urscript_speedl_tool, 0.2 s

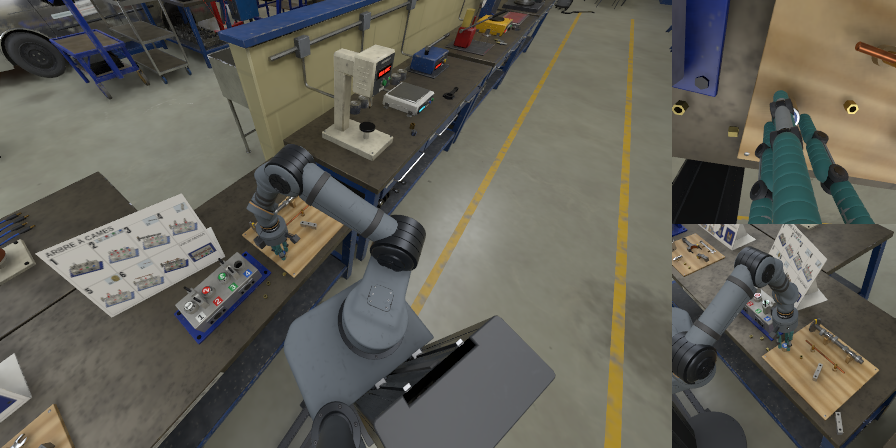R -222 819 437, 0 100 0, -38 0 93, 29. Base. Camera 853, 0 81 58, 100 0 0

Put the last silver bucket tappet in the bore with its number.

speedl(in_tool([0.048, -0.002, -0.119, 0.00, 0.00, 0.00]), a=5)
rq_move(215)
set_base([0.000, 0.000, 0.00])
